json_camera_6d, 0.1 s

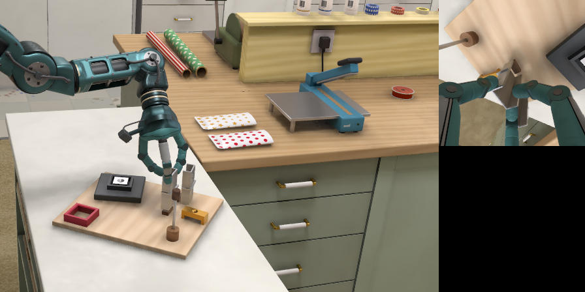R -120 60 1640, 11 92 37, -21 -35 91, 30, tips 0 -30 152, 9 5 145, -26 15 152. Base. Camera 877, 9 -90 -43
{"arm": {"position": [-0.120, 0.060, 1.640], "rotation": [-0.972, 0.174, -0.156, -0.209, -0.346, 0.915], "gripper": 0.030, "thumb": [0.000, -0.030, 0.152], "index": [0.009, 0.005, 0.145], "middle": [-0.026, 0.015, 0.152]}, "base": [0.000, 0.000, 0.000]}

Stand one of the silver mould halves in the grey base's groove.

{"arm": {"position": [-0.120, 0.052, 1.636], "rotation": [-0.972, 0.174, -0.156, -0.209, -0.346, 0.915], "gripper": 0.015, "thumb": [0.000, -0.014, 0.147], "index": [0.008, 0.005, 0.145], "middle": [-0.008, 0.004, 0.144]}, "base": [0.000, 0.000, 0.000]}
